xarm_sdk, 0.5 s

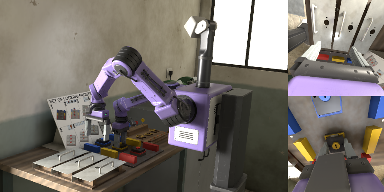R 499 -41 33, -1 0 -100, -2 -100 0, 49. L 450 240 158, 0 0 -100, 100 -4 0, 94. Base. Camera -502 1572 667, 47 -86 -19, -87 -48 6
right.set_servo_cartesian([498.9, -41.4, 33.1, -179.9, 0.4, -1.4])
right.set_gripper_position(446)
left.set_servo_cartesian([450.3, 239.6, 158.3, -179.9, 0.0, 87.6])
left.set_gripper_position(850)
base.move(0.0, 0.0, 0.0)

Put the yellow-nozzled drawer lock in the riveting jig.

right.set_servo_cartesian([499.0, -41.3, 31.9, -180.0, 0.3, -1.4])
right.set_gripper_position(600)
left.set_servo_cartesian([450.1, 239.5, 158.5, -179.9, 0.0, 87.6])
left.set_gripper_position(355)
